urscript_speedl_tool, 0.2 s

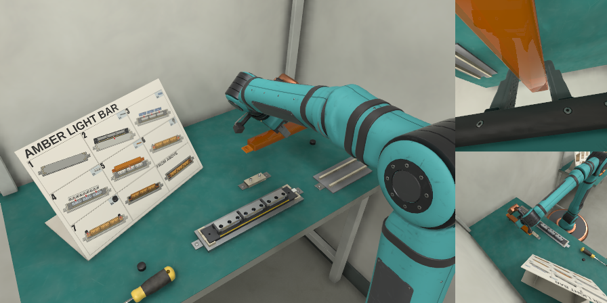R 159 627 884, 52 78 34, -55 0 84, 38. Camera 732, 0 63 78, 100 1 0

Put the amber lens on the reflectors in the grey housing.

speedl(in_tool([0.153, -0.142, -0.124, 0.00, 0.00, 0.00]), a=5)
rq_move(255)
